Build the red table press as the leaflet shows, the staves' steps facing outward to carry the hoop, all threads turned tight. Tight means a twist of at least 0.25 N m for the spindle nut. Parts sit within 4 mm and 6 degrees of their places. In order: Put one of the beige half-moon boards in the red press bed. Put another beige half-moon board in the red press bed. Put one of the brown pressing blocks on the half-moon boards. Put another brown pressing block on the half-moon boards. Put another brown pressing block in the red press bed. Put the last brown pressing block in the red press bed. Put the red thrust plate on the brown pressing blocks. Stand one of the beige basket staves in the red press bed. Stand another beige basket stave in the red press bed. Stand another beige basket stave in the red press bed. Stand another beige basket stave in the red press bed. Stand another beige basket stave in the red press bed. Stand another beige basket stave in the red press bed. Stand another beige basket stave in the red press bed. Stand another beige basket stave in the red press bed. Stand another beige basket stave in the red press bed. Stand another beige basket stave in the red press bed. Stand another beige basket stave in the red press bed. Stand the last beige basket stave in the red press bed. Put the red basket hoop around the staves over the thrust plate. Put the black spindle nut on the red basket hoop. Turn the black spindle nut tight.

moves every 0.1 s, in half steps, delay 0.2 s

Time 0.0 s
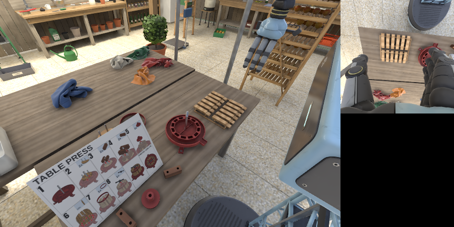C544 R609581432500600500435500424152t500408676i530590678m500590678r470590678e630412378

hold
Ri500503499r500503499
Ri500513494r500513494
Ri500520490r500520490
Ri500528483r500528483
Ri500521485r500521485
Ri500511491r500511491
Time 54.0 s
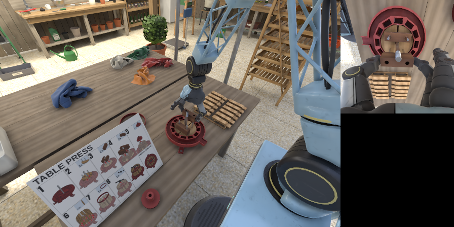C544 R528645401498600501427498568078t500447676i530599675m500549678r470599675e554477345

R500542500e479522529
R500544500e480524532
R500542500e484524532
R500536500e488522530
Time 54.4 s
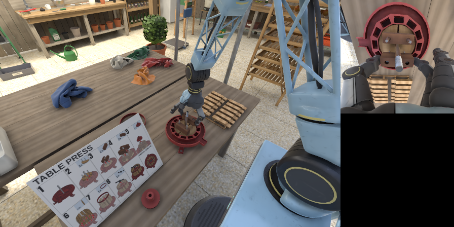C544 R528653401498600501427498568078t500447676i530599675m500549678r470599675e550481351

R500526500e493516521
R501516498e495510513
R501508498e499506506
R500502500e501502503
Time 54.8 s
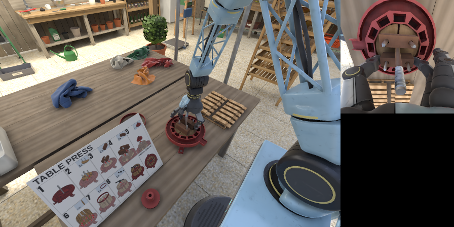C544 R528660401498600501427498568078t500447676i530599675m500549678r470599675e548485356

Re500502500
hold
Rt500510499m500485498
R500500500t500503500m500495500
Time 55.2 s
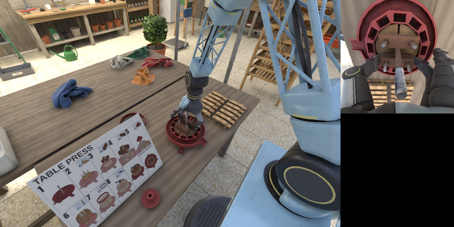C544 R528660401498600501427498568080t500447676i530599675m500550678r470599675e548485356

Rt500499500m500501500
R500498500
Rt500499500
Rt500499500m500501500
Rt500497500m500502500
R500492500t500493500i500508495m500507500r500508495
R500482500t500493500i500514491m500507500r500515491
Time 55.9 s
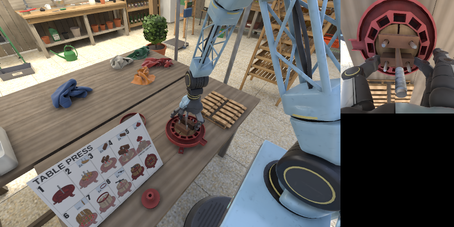C544 R528659401497600501427498568083t500445676i530599675m500552678r470599675e548485356

R500466500t500496500i500519487m500505500r500516490
R500456500i500515489r500514490
R501470498i500511491r500509493
R500490500i500507494r500507494
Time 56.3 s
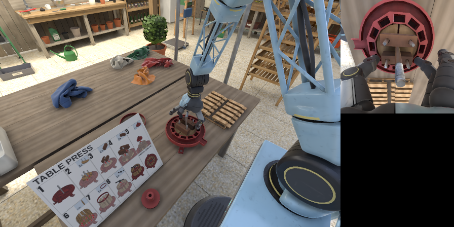C544 R528654401497600501427497568095t500440676i530615665m500558678r470614666e550481350

R499500502498500499500r500506495
hold
Ri500501499
R501498498
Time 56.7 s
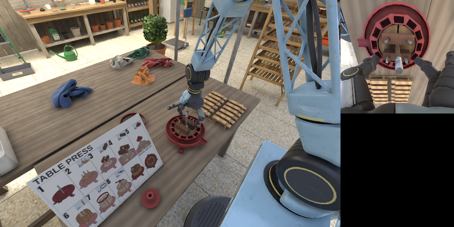C544 R528651401498600500427498568095t500440676i530624658m500558678r470622660e551481349

R496484495500496500500
R488462493500490500500
R475428488500480500500
R460404485500470500500
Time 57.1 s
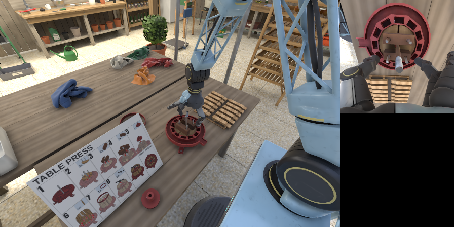C544 R528649400498600500425498567095t500440676i530624657m500558678r470624658e552478346

R439400486500456500500
R413410495499446497500
R392438508499438497500
R377466515499434497500
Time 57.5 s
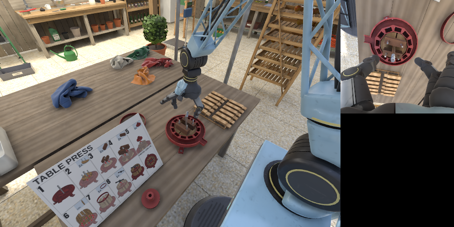C544 R517629397497600500410498544095t500440676i530624657m500558678r470624658e558471333

R371488521498434499500
R371504526500436500500
R372518527501442503500
R374530528501448503500
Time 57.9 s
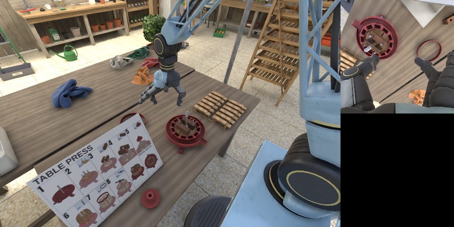C544 R491622401500600499400500496095t500440676i530624657m500558678r470624658e548477340

R379544528501456503500e425562552
R384558522501466503500
R392572508502478501500
R401580488502486501500
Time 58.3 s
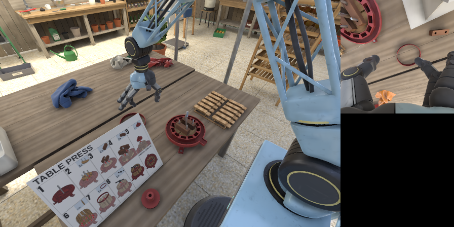C544 R464630407500600499408499460095t500440676i530624657m500558678r470624658e532491351

R409578458501494503500
R416572432
R426562412
R433556403501500503500
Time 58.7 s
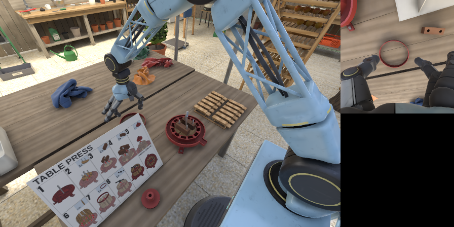C544 R443646401500600499412499452095t500440676i530624657m500558678r470624658e516504353

R440552399
R446552401
R458550419501500503500
R473546441
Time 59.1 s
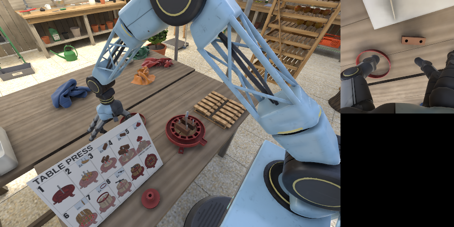C544 R428658380499600499412499452095t500440676i530624657m500558678r470624658e504510345

R488538473
R496530491
R500518500
R502506501
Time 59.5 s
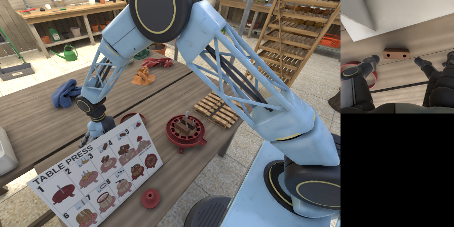C544 R423668370499600499412499452095t500440676i530624657m500558678r470624658e498515342

R502502501
hold
hold
hold
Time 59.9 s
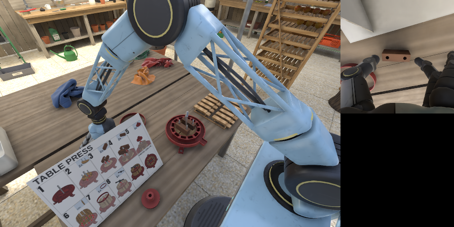C544 R423670370498600499412498452095t500440676i530624657m500558678r470624658e498516343

R501516503
R503532504
R503540504
R501532503
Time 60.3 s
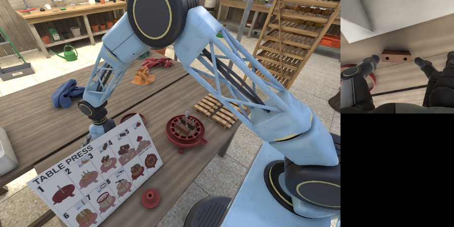C544 R423673370498600499412498452095t500440676i530624657m500558678r470624658e497518344

R500518500
R500506500
hold
hold
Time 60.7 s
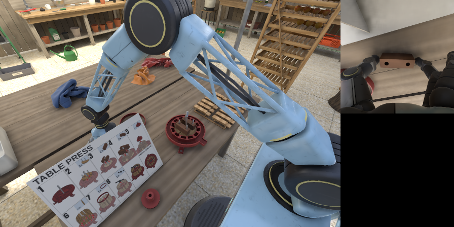C544 R423678370498600499412498452095t500440676i530624657m500558678r470624658e495521344

hold
Rt500501500m500499500
Rt500505500m500495500
Rt500508500m500492500
Rt500511500m500489500
Rt500501500i500499501m500496500
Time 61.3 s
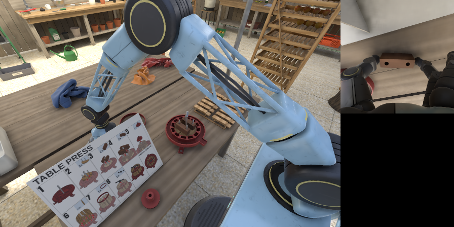C544 R423678370498600499412498452088t500443676i530624657m500554678r470624658e495521344

Rt500506500i500495504m500489499r500498502
Rt500510499i500493506m500482498r500494505
Rt500512499i500492506m500482498r500490508
Rt500514499i500492506m500481498
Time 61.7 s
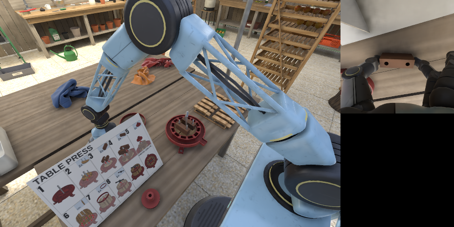C544 R423678370498600499412498452079t500446676i530620660m500549678r470621660e495521344

Rt500514499i500492506r500492506
R500498500i500492505r500492505
R500486500i500492505m500481497r500492505
R503470504i500492505r500493504
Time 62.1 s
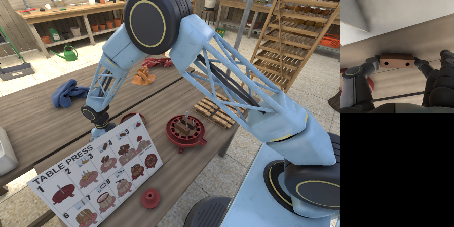C544 R423678370498600499412498452078t500447676i530611668m500549678r470611668e495521344

R508452518i500492505r500492504e520470497
R514438536i500492504r500493504e531464506
R526422556i500492504r500494503e545456518
R536410571i500494503r500495503e553452523
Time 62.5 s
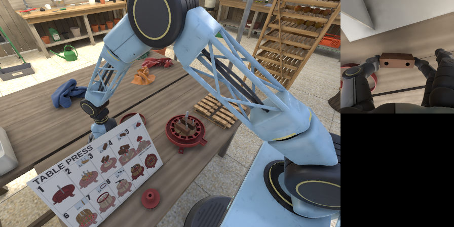C544 R425668374498600499412498452078t500447676i530601673m500549678r470601673e500515344

R542406576498498499500e560452524
R548408573
R558410569500498500500
R570412563500496500500
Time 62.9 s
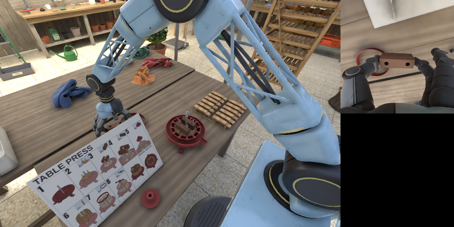C544 R434648390498600499413498451078t500447676i530595676m500549678r470597676e513504349

R583420552498494499500
R593428543499494497500
R605440534501494498500
R613450527500492500500
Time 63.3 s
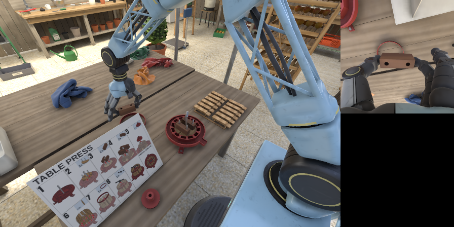C544 R451630402498600499415497447078t500448676i530595676m500549678r470596676e529492351

R620464528498490499500
R620472527499488497500
R619468512499488497500
R619458493498490499500
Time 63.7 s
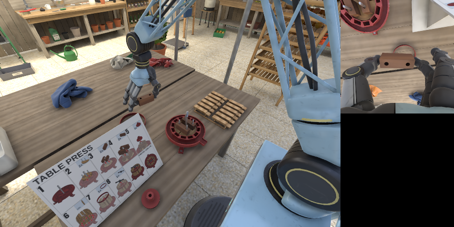C544 R477622408497600499419497441078t500447676i530595676m500549678r470596676e547482349

R616450478500490500500
R611448466501488498500
R610456456499488497500
R607472452498490499500
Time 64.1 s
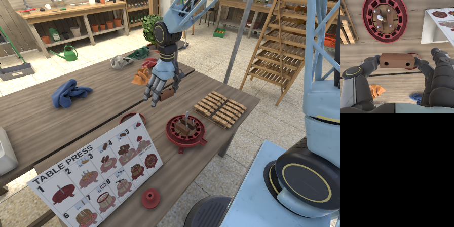C544 R505610403497600499426497433078t500447676i530595676m500549678r470596676e565471337

R598510456498490499500
R583552459499492497500
R556590470497494496500
R536610481
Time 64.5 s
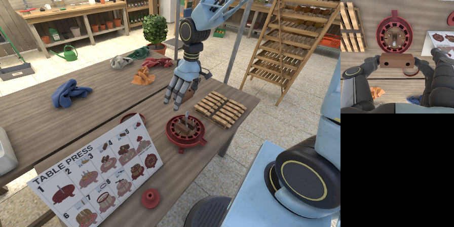C544 R524613395497600499430497429078t500447676i530595676m500549678r470596676e575466326

R519610490
R507596495500500500500
R502566497
R500536500
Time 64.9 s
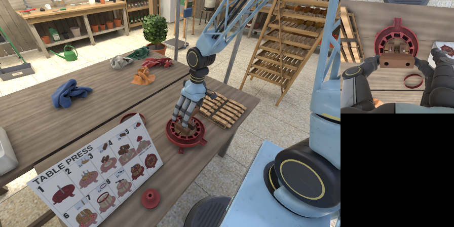C544 R529637392498600498431497428078t500447676i530595676m500549678r470596676e569472341

R500516500e486506508
hold
hold
R500500500
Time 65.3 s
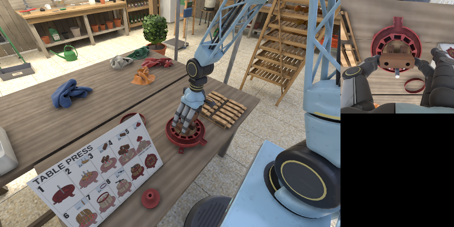C544 R529642392498600498431497428078t500447676i530595676m500549678r470596676e566474345

R500500500
hold
hold
hold
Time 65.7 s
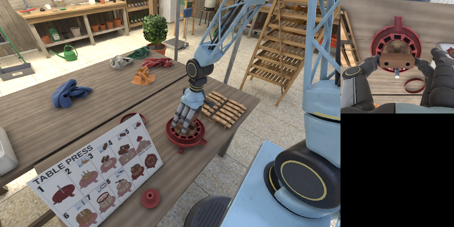C544 R529642392498600498431497428078t500447676i530595676m500549678r470596676e565474345

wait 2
R498506499502500501500
R498512499
R498512499
R498510499
R501510498
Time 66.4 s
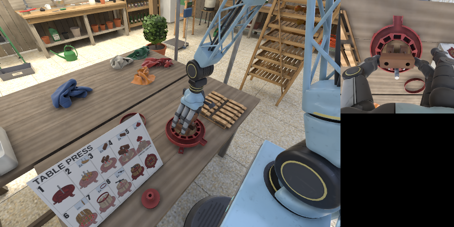C544 R528644392498600499431497428078t500447676i530595676m500549678r470596676e565475346

R501512498
R500516500
R500518500
R500520500
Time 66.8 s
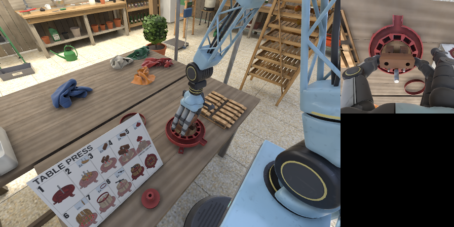C544 R528646392498600499431497428078t500447676i530595676m500549678r470596676e563476348

R500520500
R500518500
R500514500
hold
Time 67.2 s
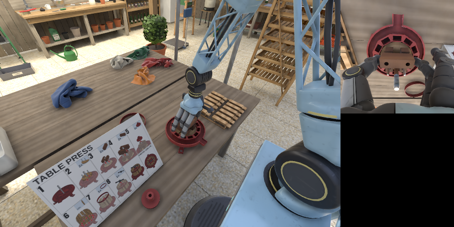C544 R528651392498600499431497428078t500447676i530595676m500549678r470596676e561478352

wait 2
Rt500510499m500486499r500501499
R500498500t500503500m500495500r500500499
Rt500499500m500501500r500500501
Rr500500501
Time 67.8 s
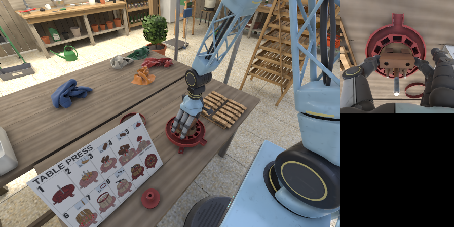C544 R528652392498600499431497428079t500447676i530595676m500549678r470596676e561479352

hold
R500498500t500485500i500529481r500523484
R500492500t500488500i500527483m500493499r500526482
R500482500t500495501i500515491m500494500r500515490
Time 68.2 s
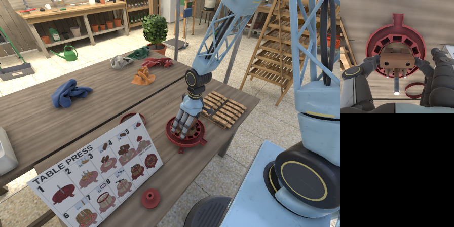C544 R528652392498600499431497428082t500445676i530596676m500551678r470597676e561479352

R500466500t500506501i500493505m500482498r500496502
R500456500t500505499i500505495m500512500r500506495
R502470501t500502498m500517500
R502490501t500500499m500520500
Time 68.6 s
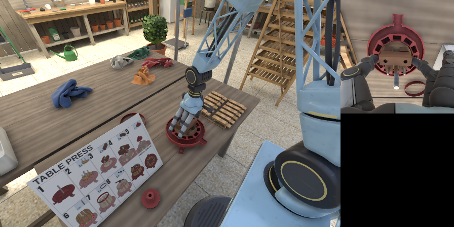C544 R528646392498600499431498428082t500438677i530614666m500543678r470614665e564475347

R500500500m500507500
Rm500499500
Ri500501500
hold
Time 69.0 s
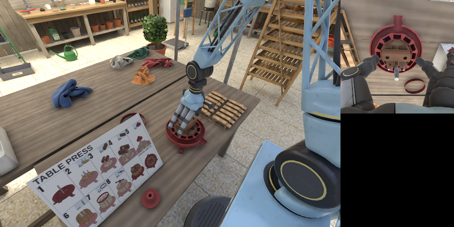C544 R528644392498600499431497428099t500439676i530624657m500562678r470624658e565475346

R495496493
R489486478500496500500m500499500
R475470454500490500500
R461454427500486500500
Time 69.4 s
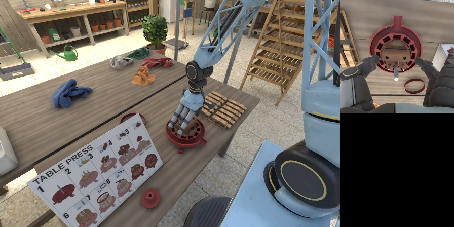C544 R528643390498600499431497427097t500439676i530625657m500559678r470624657e565474344

R451444408500482500500
R447442399500480500500
R443446397500478500500
R439454392498474499500
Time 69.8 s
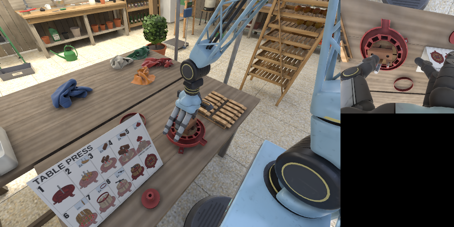C544 R519633374498600499440498420097t500439676i530625657m500559678r470624657e568467327

R436470390498472499500
R433492391498472499500
R429516394498472499500
R429540398498470499500
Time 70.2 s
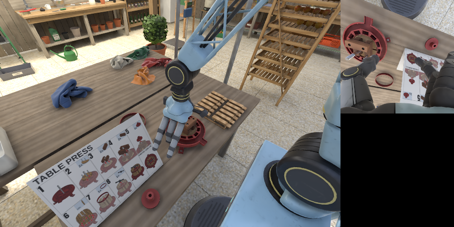C544 R506625350499600500457499410097t500439676i530625657m500559678r470624657e568465315

R429556402497468501500
R428562407499468502500
R427558406499466502500
R422548401497462501500
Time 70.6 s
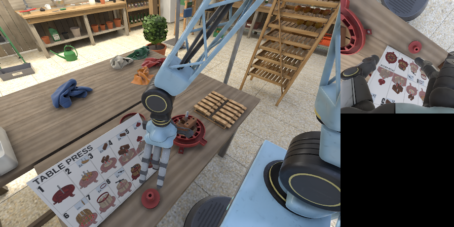C544 R491634328500600500479500402097t500439676i530625657m500559678r470624657e552469319

R421536400497458501500e415534489
R422526399499454502500
R421522396499454502500
R420524398497454501500
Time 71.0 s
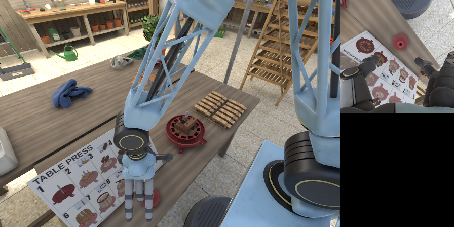C544 R474643307501600499508499400097t500439676i530625657m500559678r470624657e533477317

R420530402497454501500
R421536400499456502500
R424542402499458502500
R427550406497458501500
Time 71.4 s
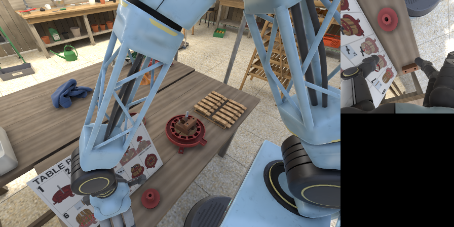C544 R456649285502600499542499409097t500439676i530625657m500559678r470624657e515488313

R435558420497464501500
R449564439499472502500
R470558463498482503500
R490542485
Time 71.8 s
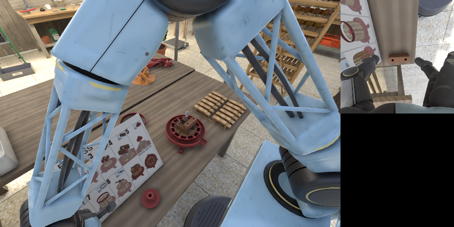C544 R440662264503600499568497427097t500439676i530625657m500559678r470624657e498503307

R500524500
R501512503
hold
R501500503500500500500
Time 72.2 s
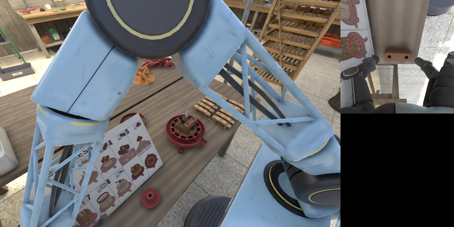C544 R439669262502600498571498429097t500439676i530625657m500559678r470624657e493508306

hold
R500500500
hold
R501508498
R505524496
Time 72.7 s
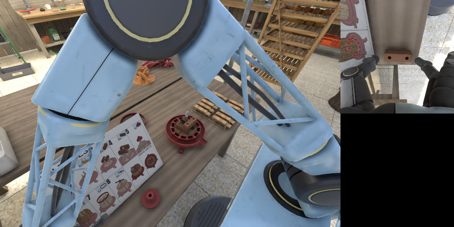C544 R439669262502600498571498429097t500439676i530625657m500559678r470624657e493508306

R506536494
R502536497
R500526500
hold
